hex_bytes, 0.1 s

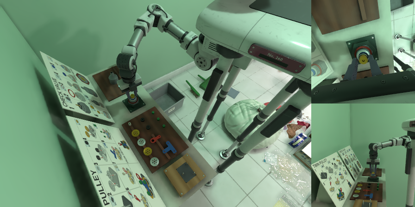R -132 669 553, 0 100 -1, 84 0 54, 31. Base. Camera 744, -1 80 60, 100 1 0

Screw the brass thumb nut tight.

8008008007FD7FF5C4AD3800800800
